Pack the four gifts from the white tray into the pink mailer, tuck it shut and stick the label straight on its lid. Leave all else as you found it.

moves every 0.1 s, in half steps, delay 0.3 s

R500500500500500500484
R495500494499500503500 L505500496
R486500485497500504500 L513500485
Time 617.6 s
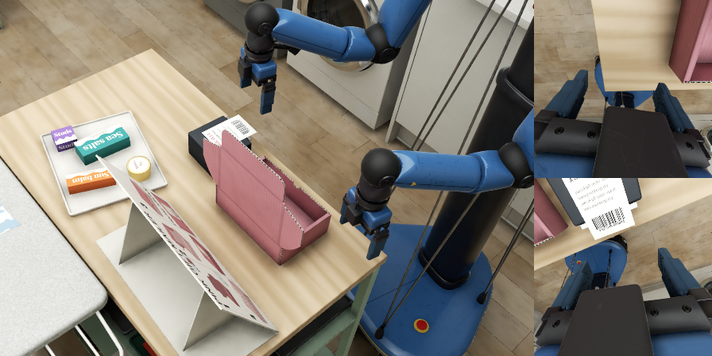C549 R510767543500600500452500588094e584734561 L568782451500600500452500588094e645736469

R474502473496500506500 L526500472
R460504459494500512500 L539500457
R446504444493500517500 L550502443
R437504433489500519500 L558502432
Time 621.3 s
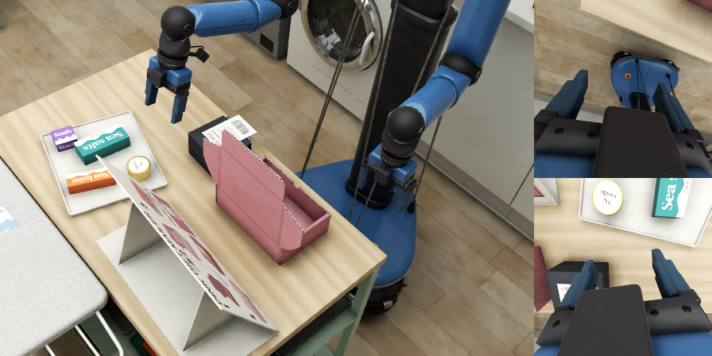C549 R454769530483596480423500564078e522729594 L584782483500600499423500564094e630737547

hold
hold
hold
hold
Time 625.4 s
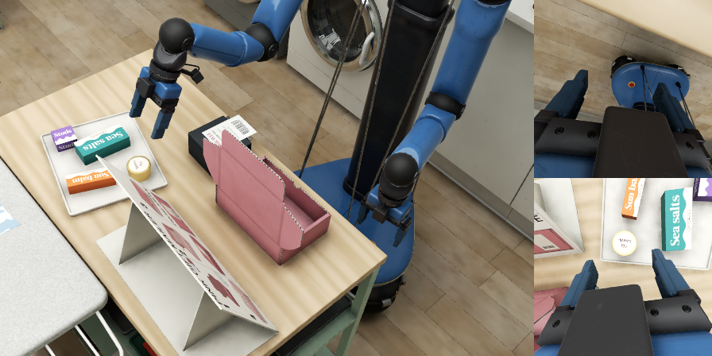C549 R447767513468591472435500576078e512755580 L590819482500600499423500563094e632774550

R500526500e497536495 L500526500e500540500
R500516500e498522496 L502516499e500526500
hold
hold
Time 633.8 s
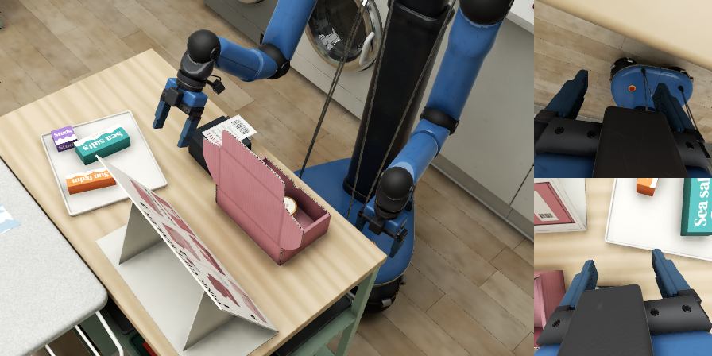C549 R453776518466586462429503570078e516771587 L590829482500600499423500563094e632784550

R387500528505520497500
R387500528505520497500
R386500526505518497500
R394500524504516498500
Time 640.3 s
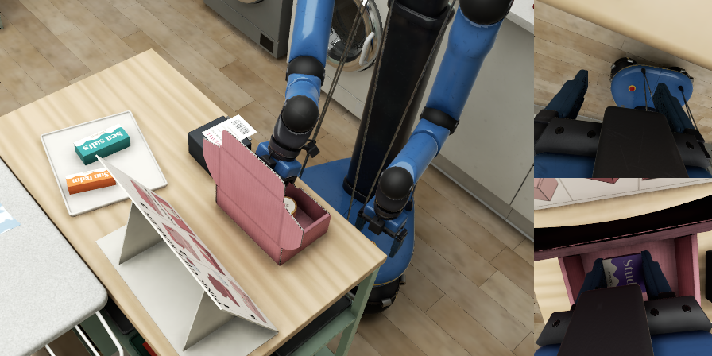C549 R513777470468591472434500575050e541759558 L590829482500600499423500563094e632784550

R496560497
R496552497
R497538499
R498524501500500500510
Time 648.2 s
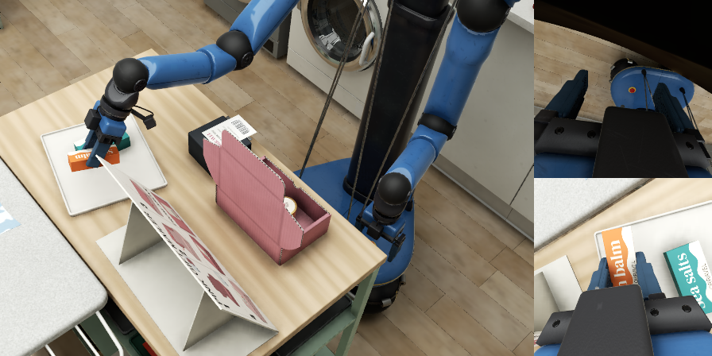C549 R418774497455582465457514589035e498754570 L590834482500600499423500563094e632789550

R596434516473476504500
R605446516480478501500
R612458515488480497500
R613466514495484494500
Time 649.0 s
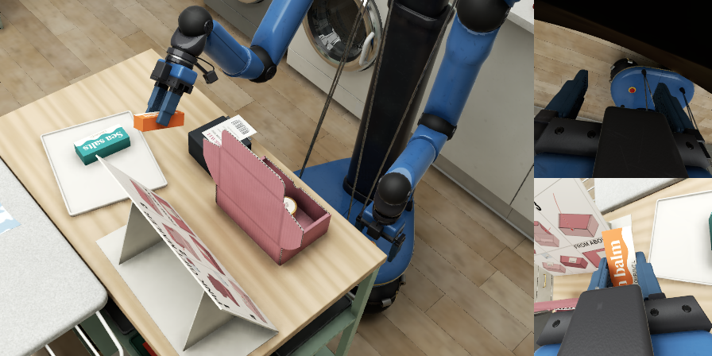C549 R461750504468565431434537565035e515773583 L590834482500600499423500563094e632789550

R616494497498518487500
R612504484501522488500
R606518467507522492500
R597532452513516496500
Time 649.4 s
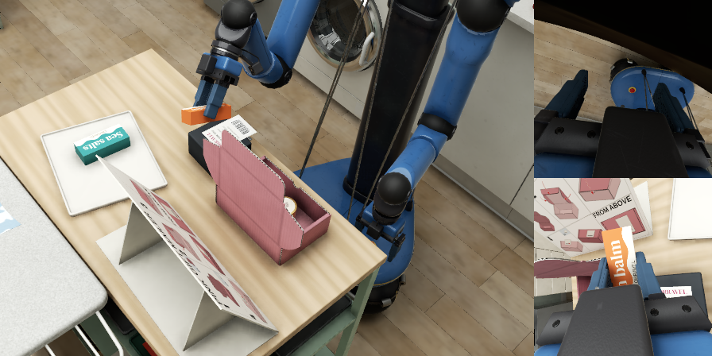C549 R487747506469566432442544569035e526777581 L590834482500600499423500563094e632789550

R583544438519506498500
R572550428524498500500
R566556424528494502500
R559558420530488503500
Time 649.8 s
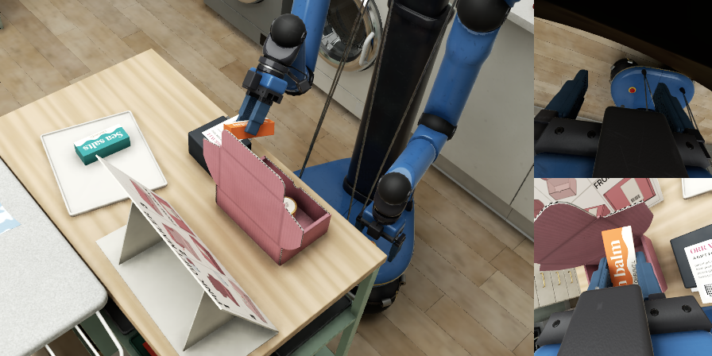C549 R508754496464574443453538579035e539776574 L590834482500600499423500563094e632789550

R554558419530482503500
R547558422530480503500
R541554427530478503500
R530542443525482501500
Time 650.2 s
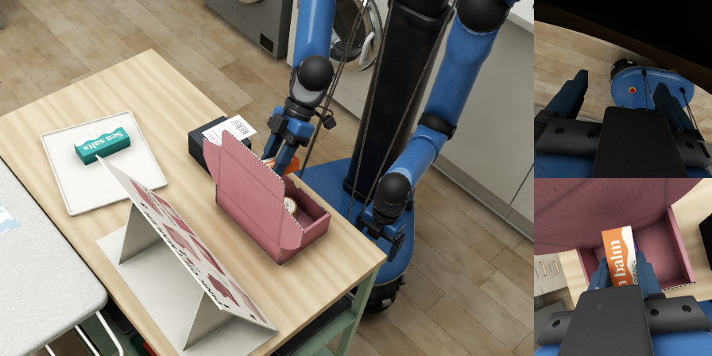C549 R522767478465584459445518582035e546769563 L590834482500600499423500563094e631789550

R520528459516488501500
R509516478507492501500
R502504495502496499500
R500498500
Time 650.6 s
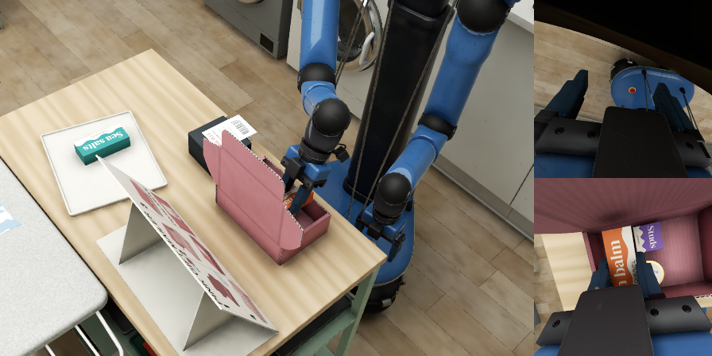C549 R529777465468590472435501576035e549760553 L590834482500600499423500563094e632789550

hold
hold
R497510499
R497526499
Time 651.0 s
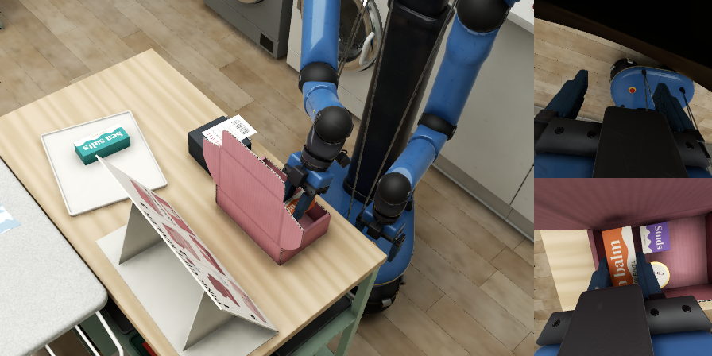C549 R529778464468591472434500575035e549759553 L590834482500600499423500563094e632789550

R496542497
R496556495
R496562495
R496558497
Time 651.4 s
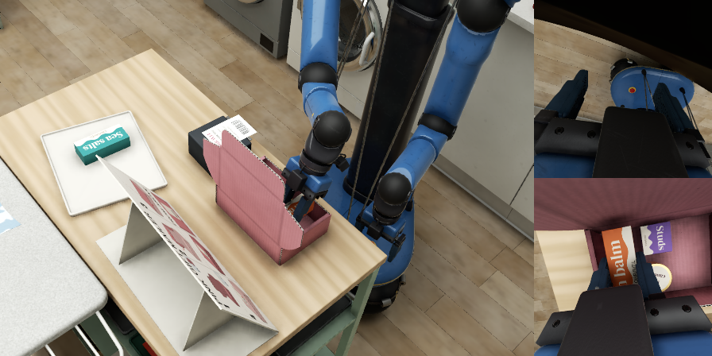C549 R529783464468591472434500575035e548760554 L590834482500600499423500563094e632789550

R497544499
R500528500500500500510
R500516500500502500505
R500508500
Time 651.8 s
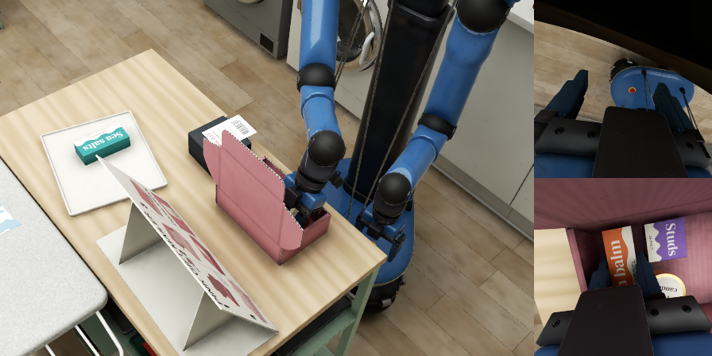C549 R528796463468591472434500575035e548763557 L590834482500600499423500563094e632789550

hold
hold
hold
hold
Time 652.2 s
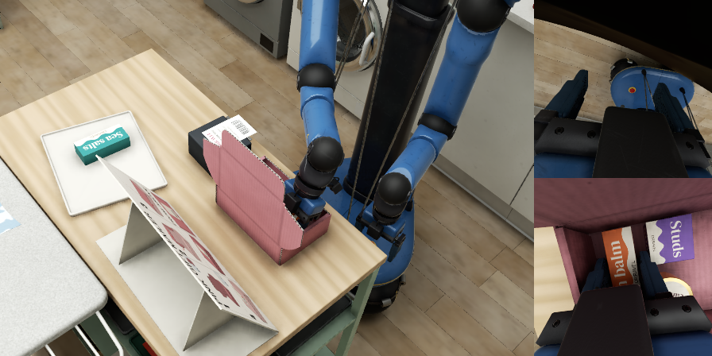C549 R528798463468591473435500576045e548763557 L590834482500600499423500563094e632789550

hold
R503484501500498500500
R503464501
R500440504
R496426511497498499540
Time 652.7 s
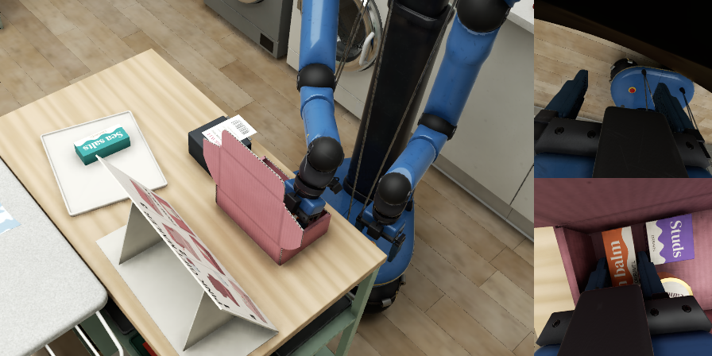C549 R528797463468591472434500575040e548763557 L590834482500600499423500563094e632789550

R480422532491492500500
R461428557486484498500
R444446573481482498500
R434464580481482498500
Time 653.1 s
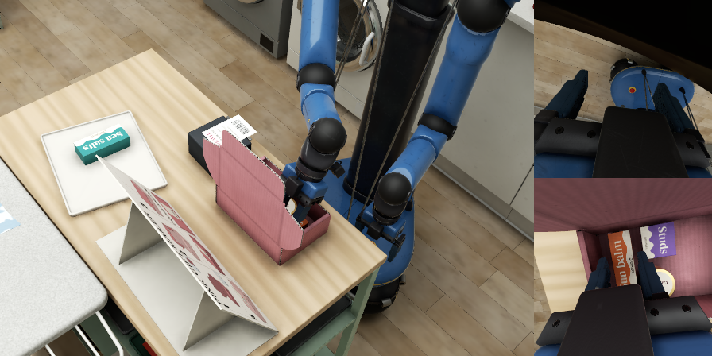C549 R526782466469590468432503573040e547763557 L590834482500600500423500563094e632789550

R429478583481482498500
R424486583484484499500
R419488581487490500500
R415488578492494502500
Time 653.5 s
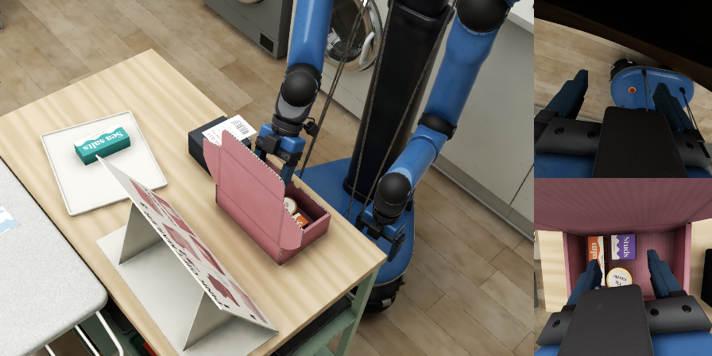C549 R512772483477584451422514562080e539774572 L590834482500600499423500563094e631789550

R411492574498498505500
R404496568502504508500
R397500563508508512500
R393502558514512515500
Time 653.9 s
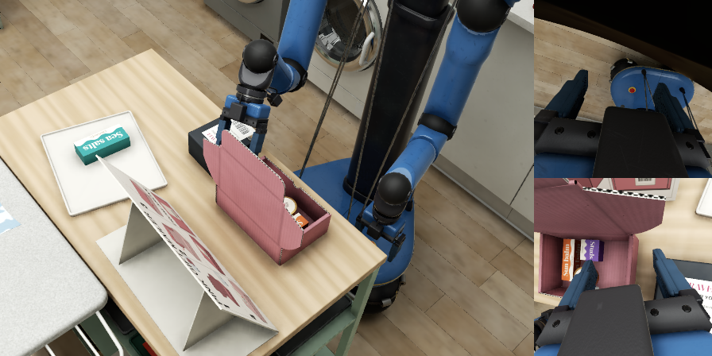C549 R494770501479580444419517556080e531779584 L590834482500600499423500563094e632789550

R388506554518516518500
R386508548518516520500
R387510545519518516500
R387512545517520512500
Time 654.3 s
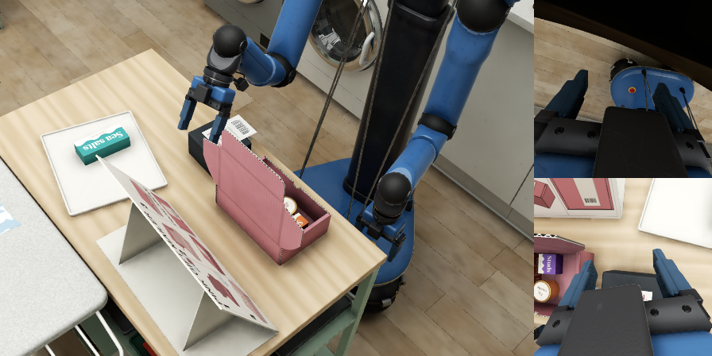C549 R470770514466582454423504563080e524778587 L590834482500600499423500563094e632789550

R387514543513520505500
R390514539511520495500
R400514537505518487500
R413512531499516480500
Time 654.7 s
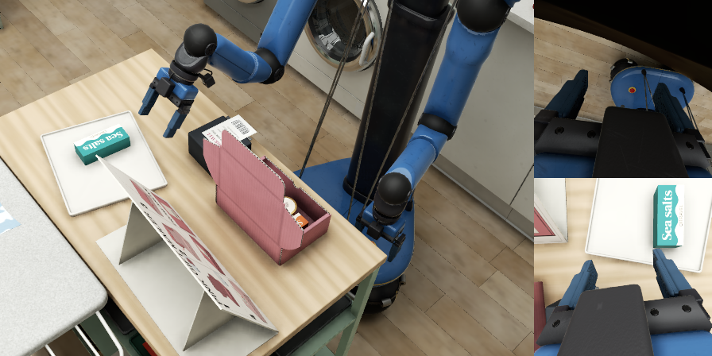C549 R445773524454584469432489573080e515775586 L590834482500600499423500563094e632789550

R438508523497512479500
R462504514497508484500
R481502507
R496500502499502498500
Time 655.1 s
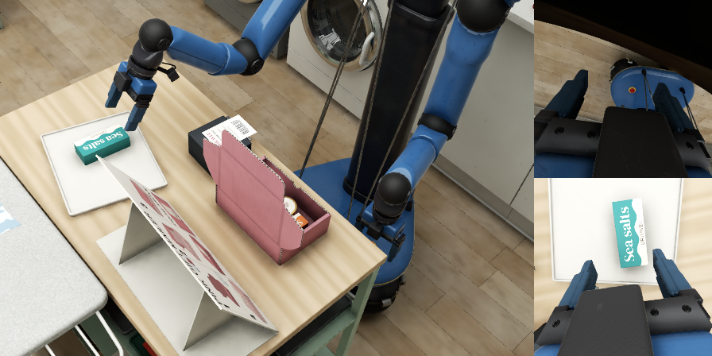C549 R426776531463590475440497580080e502767585 L590834482500600499423500563094e632789550

hold
hold
R496514497
R490530494
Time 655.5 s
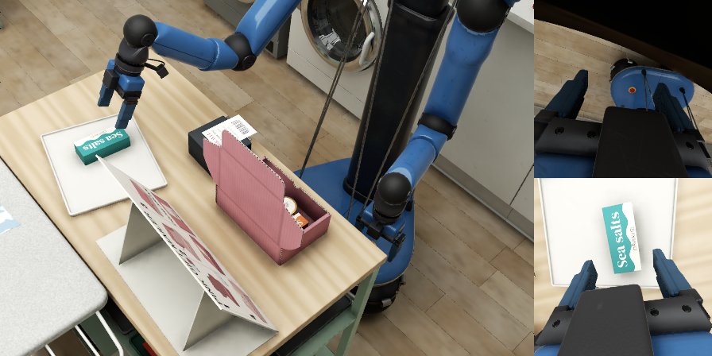C549 R423776532466591475442500581080e499765585 L590834482500600499423500563094e632789550

R487548491
R483558488
R483556488
R484548490
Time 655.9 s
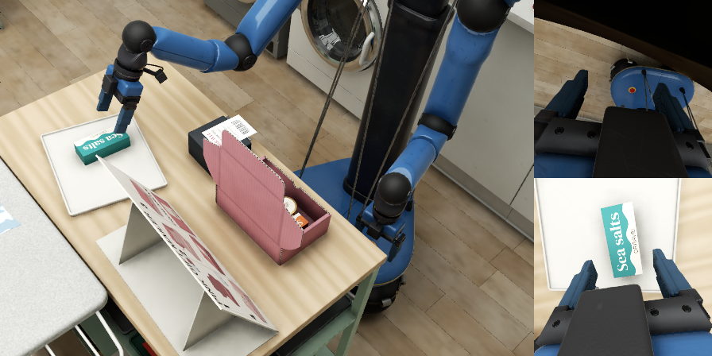C549 R421783530466591475442500581080e500766586 L590834482500600499423500563094e632789550

R487538491
R489526492501500502467
R494514496
R499506498
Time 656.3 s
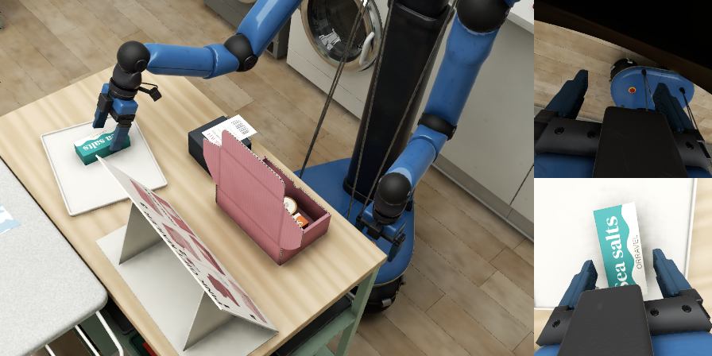C549 R418794528466591475442500581080e500766586 L590834482500600499423500563094e632789550

R500500500
hold
hold
hold
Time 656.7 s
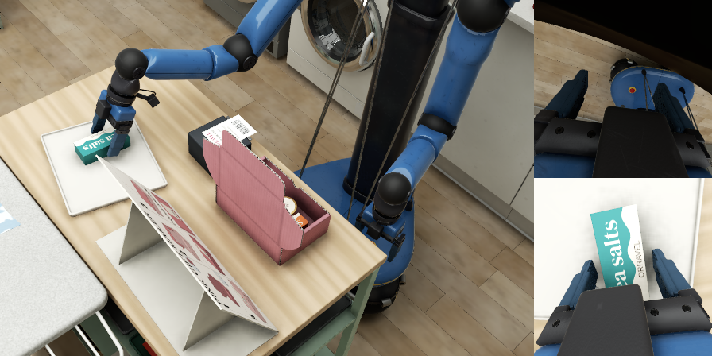C549 R417796527465591476442499581065e500766585 L590834482500600499423500563094e632789550

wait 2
R500486500498500501490
R502470499
R506446499
R517434498
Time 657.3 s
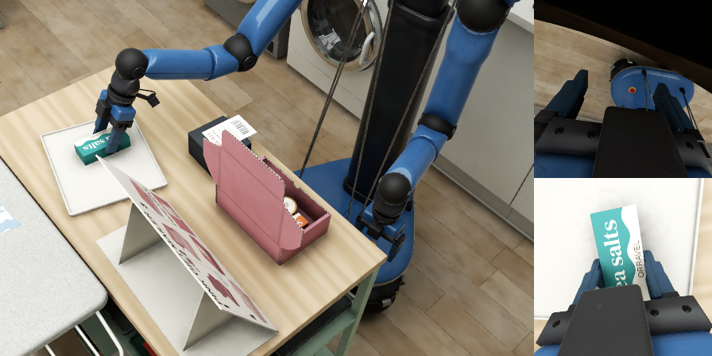C549 R417796527466591476442500581055e500766585 L590834482500600499423500563094e632789550

R548456490500498500500
R578490483502494499500
R584512482502492499500
R576518483500494500500
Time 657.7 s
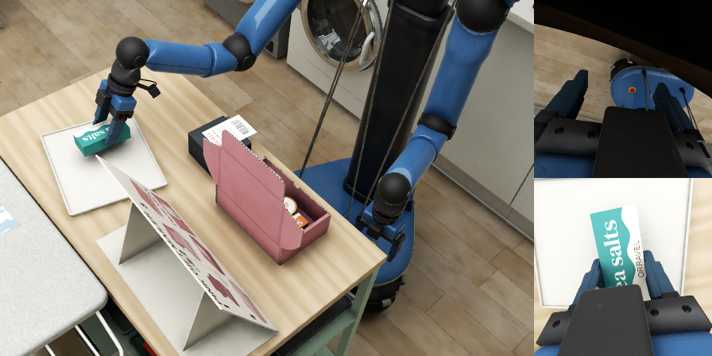C549 R420785527465590475442500581055e501766584 L590834482500600499423500563094e631789550

R557516488500496500500
R536510492
R518504496499498498500
R504502500
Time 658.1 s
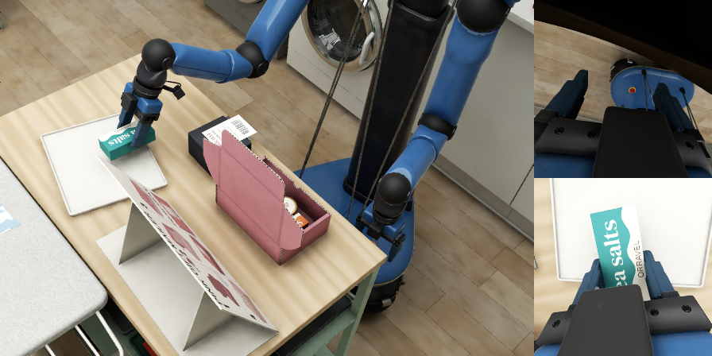C549 R437788523466591474438499578055e510772585 L590834482500600499423500563094e632789550

hold
hold
hold
hold
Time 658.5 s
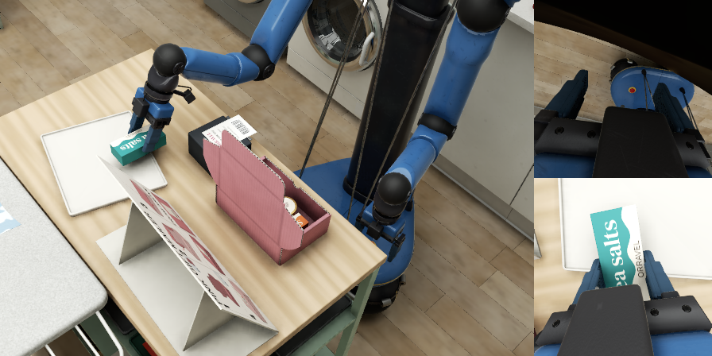C549 R440789522468591474437500578055e512773585 L590834482500600499423500563094e632789550

hold
R501496502
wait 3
R502494499 L500496500
R502486499e500490500 L500488500e501490502
R500474500e500476500 L500478500e501476502
